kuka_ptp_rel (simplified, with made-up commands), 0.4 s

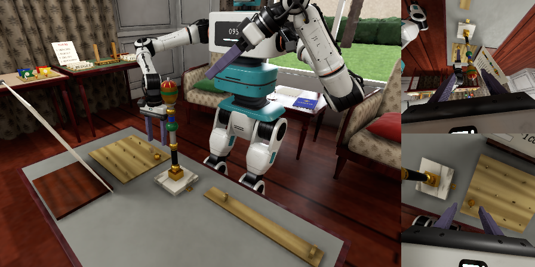R joints 76 35 -99 95 74 -72 -128, 470 -153 107, 6 2 -100, 21 -98 -1, 66. L joints 53 44 -14 116 95 -98 -13, 443 150 451, 25 -68 -69, 94 35 0, 80. Torso joints 362. Camera 966 573 604, -64 -60 -48, -68 73 -1

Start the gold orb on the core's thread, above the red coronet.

R: PTP_REL {A1 -3.04, A2 -2.87, A3 -2.46, A4 -8.58, A5 1.90, A6 2.90, A7 -3.78}
L: PTP_REL {A1 0.19, A2 -0.05, A3 -0.05, A4 -0.02, A5 0.03, A6 -0.08, A7 0.13}
